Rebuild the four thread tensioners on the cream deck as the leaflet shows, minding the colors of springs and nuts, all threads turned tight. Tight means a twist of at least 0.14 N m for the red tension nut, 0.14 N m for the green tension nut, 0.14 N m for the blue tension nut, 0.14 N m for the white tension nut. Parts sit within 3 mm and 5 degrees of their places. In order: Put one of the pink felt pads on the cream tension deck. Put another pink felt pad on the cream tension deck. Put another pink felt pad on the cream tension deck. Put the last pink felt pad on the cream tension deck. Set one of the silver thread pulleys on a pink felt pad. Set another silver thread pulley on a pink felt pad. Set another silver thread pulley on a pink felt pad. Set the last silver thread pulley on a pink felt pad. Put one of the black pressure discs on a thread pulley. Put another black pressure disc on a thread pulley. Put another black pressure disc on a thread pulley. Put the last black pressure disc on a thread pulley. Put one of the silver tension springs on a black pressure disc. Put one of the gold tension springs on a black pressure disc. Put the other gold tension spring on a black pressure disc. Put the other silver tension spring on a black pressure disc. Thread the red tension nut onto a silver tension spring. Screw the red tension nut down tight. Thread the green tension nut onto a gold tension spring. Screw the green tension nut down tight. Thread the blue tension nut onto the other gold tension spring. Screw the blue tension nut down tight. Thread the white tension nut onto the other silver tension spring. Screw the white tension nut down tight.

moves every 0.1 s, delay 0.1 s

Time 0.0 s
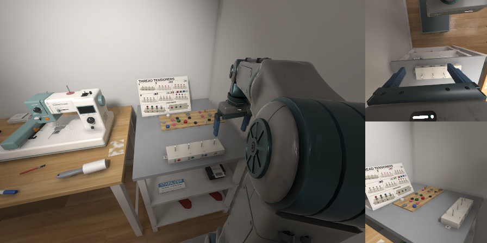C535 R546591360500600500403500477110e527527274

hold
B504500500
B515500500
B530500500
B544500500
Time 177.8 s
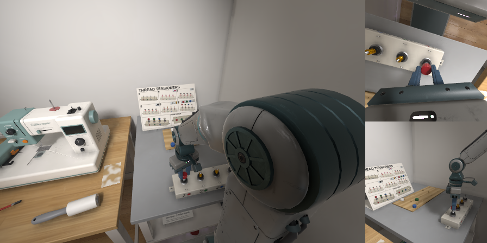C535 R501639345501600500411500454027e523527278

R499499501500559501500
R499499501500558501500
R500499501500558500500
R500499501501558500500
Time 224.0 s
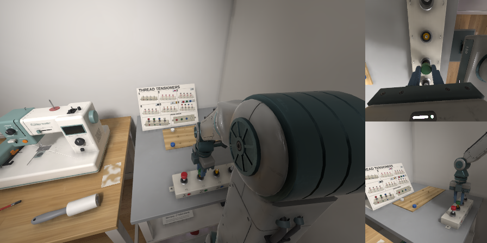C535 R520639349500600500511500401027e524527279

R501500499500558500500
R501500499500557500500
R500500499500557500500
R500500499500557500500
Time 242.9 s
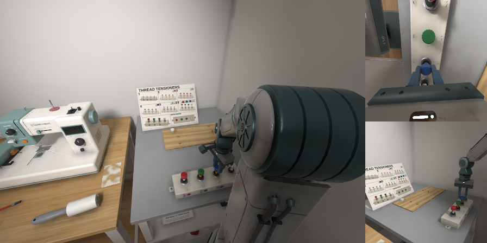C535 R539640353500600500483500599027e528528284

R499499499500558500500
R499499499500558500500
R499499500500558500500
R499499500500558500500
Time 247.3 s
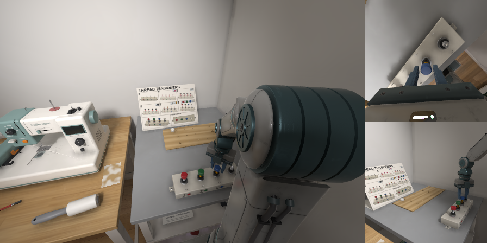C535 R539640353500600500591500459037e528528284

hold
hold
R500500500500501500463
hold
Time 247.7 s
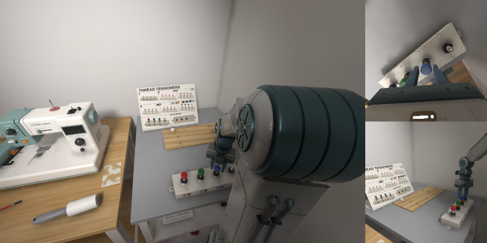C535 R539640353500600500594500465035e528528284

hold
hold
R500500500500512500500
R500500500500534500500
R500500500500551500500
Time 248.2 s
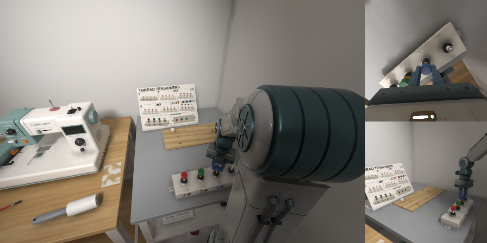C535 R539640353500600500591500459027e528528284

R500500500500557500500
R500500500500557500500
R500500500500558500500
R500500500500558500500
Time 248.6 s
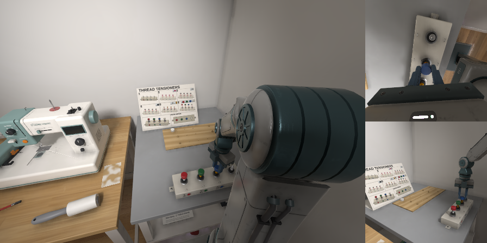C535 R539640353500600500529500404027e528528284

R500500500500558500500
R500500500500558500500
R500499499500558500500
R500499499500557500500
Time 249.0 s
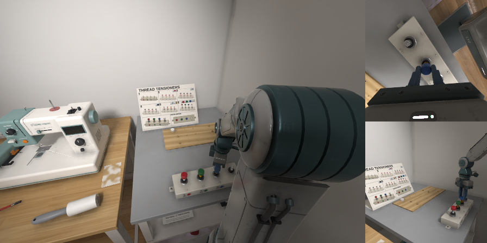C535 R539640353500600500449500414027e528528284

R500499499500557500500
R500499499500558500500
R500499499500558500500
R500499499500558500500
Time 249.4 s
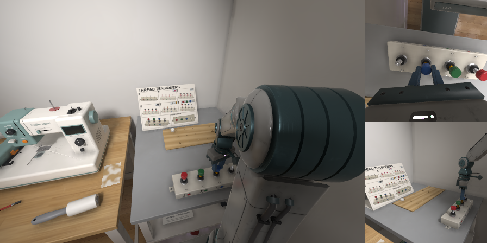C535 R539640353500600500403500478027e528528284

R500499499500558500500
R499499499500558500500
R499499499500558500500
R499499499500558500500
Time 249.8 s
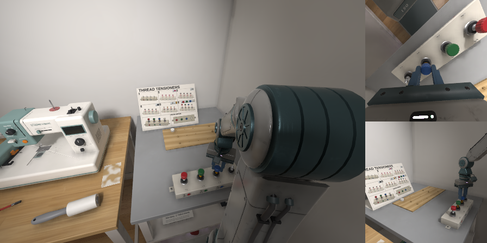C535 R539640353500600500417500556027e528528284

R499499499500558500500
R499499499500557500500
R499499499500557500500
R499499499500558500500
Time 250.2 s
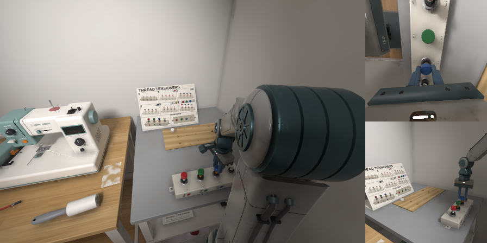C535 R539640353500600500474500597027e528528284

R499499499500558500500
R499499500500558500500
R499499500500558500500
R499499500501558500500
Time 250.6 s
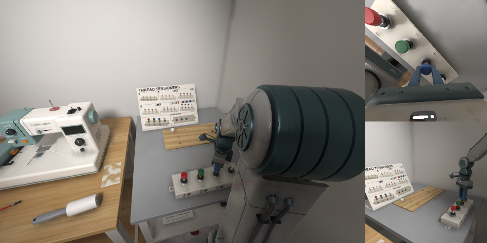C535 R539640353500600499561500579027e528528284

R499499500500557500500
R499499500500545500500
R499499500500524500500
hold
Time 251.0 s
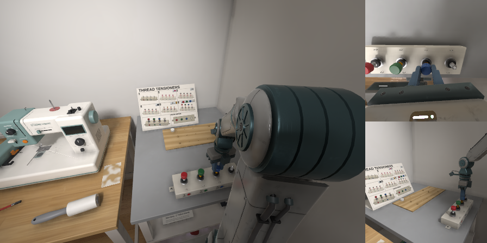C535 R539640353500600500598500521027e528528284

hold
hold
R499499500500500500510
hold
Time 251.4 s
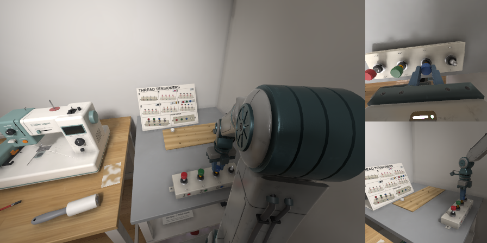C535 R539640353500600500598500518027e528528284

hold
hold
R501500500500487500500
R500500500500465500500
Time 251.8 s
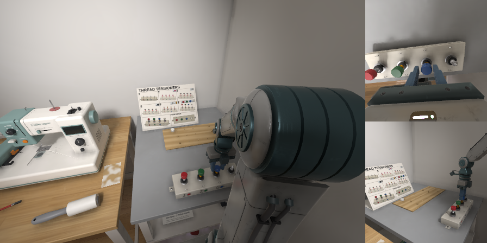C535 R539640353500600500597500524037e528528284

R500500500500449500500
R500500500500443500500
R501500500500443500500
R500500500500443500500
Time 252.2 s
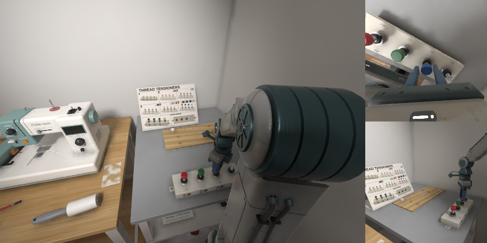C535 R539640353500600500554500584037e528528284

R500500500500442500500
R500500500500442500500
R500500500500442500500
R500500500500443500500
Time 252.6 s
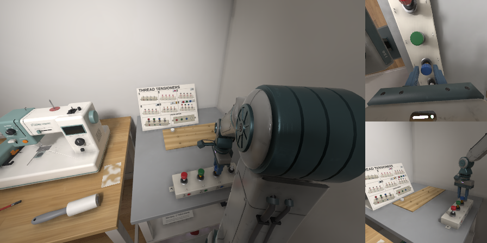C535 R539640353501600500475500597037e527528284

R500500500500443500500
R500499500500442500500
R500499500500442500500
R500500500500442500500
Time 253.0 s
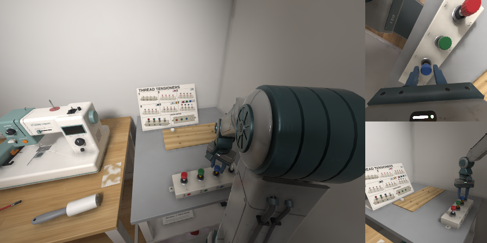C535 R539639353500600500418500557037e527528283

R500500500500443500500
R500500500499443500500
R500500500500442499500
R500500500500442500500
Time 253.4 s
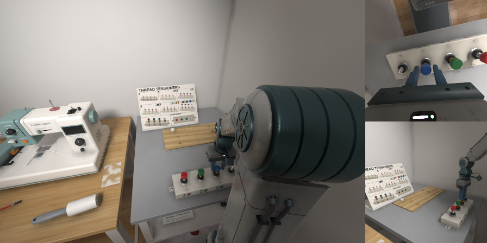C535 R539639353500600500405500469037e527528283

R500500500500442500500
R500500500500443500500
R500500500500443500500
R500500500500442500500
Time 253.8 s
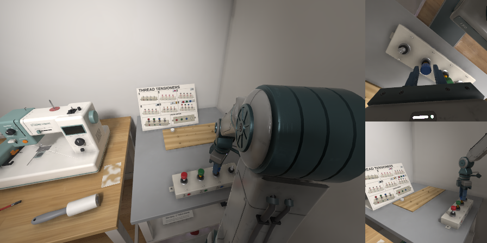C535 R539639353500600500457500410037e528528284

R500500500500442500500
R500500500500442500500
R500500500500443500500
R501500500500443500500
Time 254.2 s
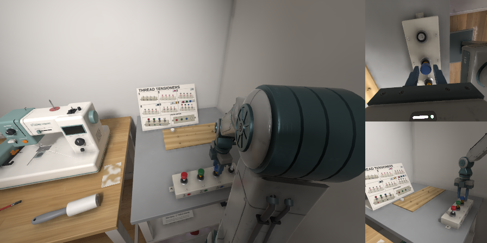C535 R539639353500600500537499407037e528528284

R501500500500442500500
R500500500500442500500
R500500500501455500500
R500500500501476500500
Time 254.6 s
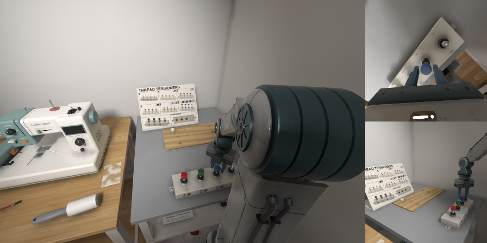C535 R539640353500600500591500458037e528528284

R500500500500493500500
hold
R500500500500501500463
hold
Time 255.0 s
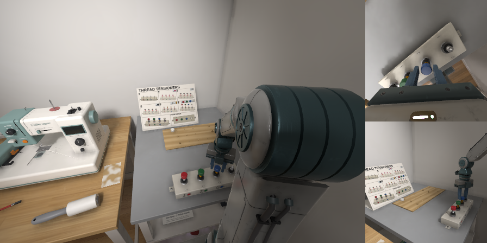C535 R539640353500600500593500464037e528528284

hold
hold
R500499500500512500500
R500499500500534500500
R500499500500551500500
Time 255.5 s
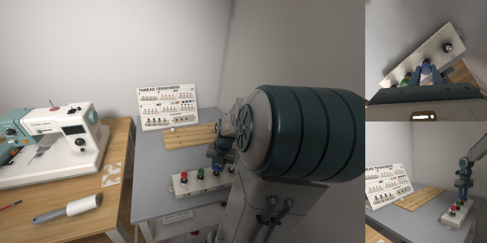C535 R539640353500600500588500453027e527528283

R500499500500557500500
R500499500500557500500
R500499500500557500500
R500499500500558500500
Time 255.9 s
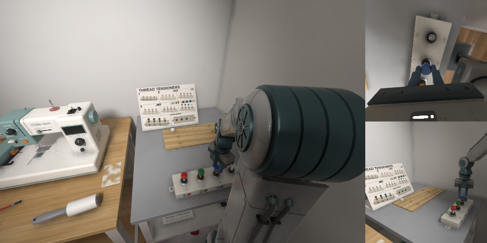C535 R539640353501600500528500404027e527528284

R500499500500558500500
R500499500500558500500
R500499499500558500500
R500499499500558500500
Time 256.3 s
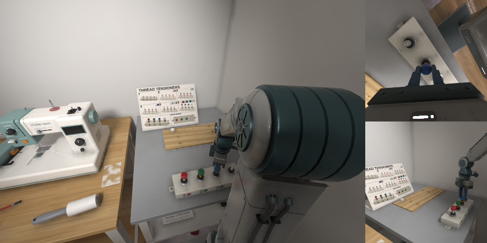C535 R539640353501600500458500409027e527528284

R500499499500558500500
R500499499500558500500
R500499499500558500500
R500499499500558500500
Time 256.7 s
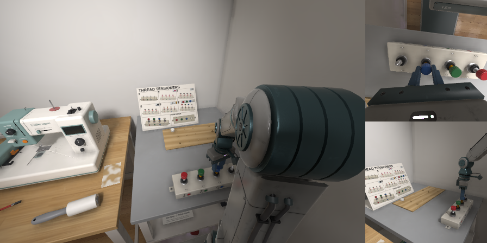C535 R539640353500600500405500469027e527528284

R500499499500557500500
R499499499500557500500
R499499499500558500500
R499499499500558500500
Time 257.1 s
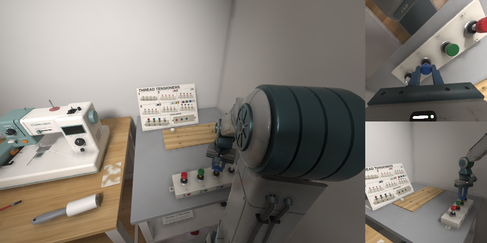C535 R539640353500600500417500556027e527528284

R499499499500558500500
R499499499500558500500
R499499499500558500500
R499499499500558500500
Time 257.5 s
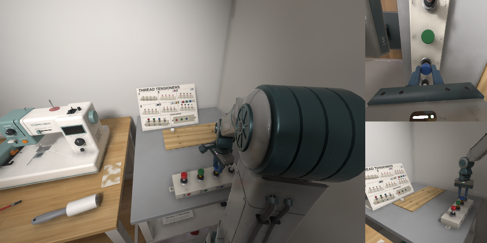C535 R539640353500600500485500599027e527528284

R499499499500558500500
R499499500499557500500
R499499500499557500500
R499499500500558500500
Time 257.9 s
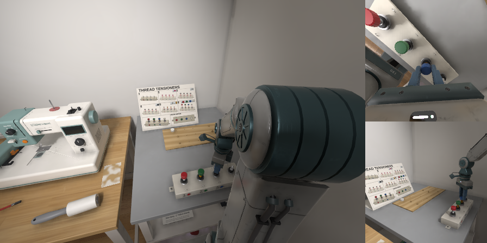C535 R539640353501600500562500579027e527528284

R499499500500558500500
R499499500500546500500
R499499500500524500500
hold
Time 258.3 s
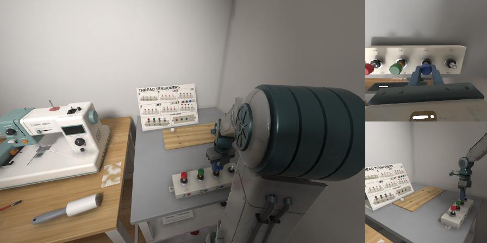C535 R539640353501600500598499520027e527528284

hold
R499498500500500501510
R499498500500500501509
R500499500
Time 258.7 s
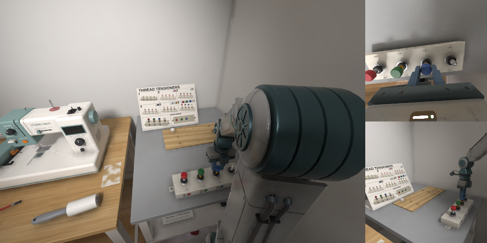C535 R539639353500600499599500517037e527528284

hold
R500501500500496500500
R500500500500477500500
R500500500500456500500
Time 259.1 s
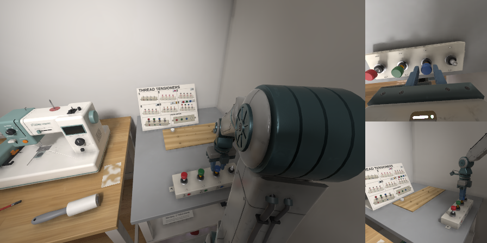C535 R539639353500600500598500519036e527528284

R500500500501444500500
R500500500501442500500
R500500500500442500500
R500500500500442500500
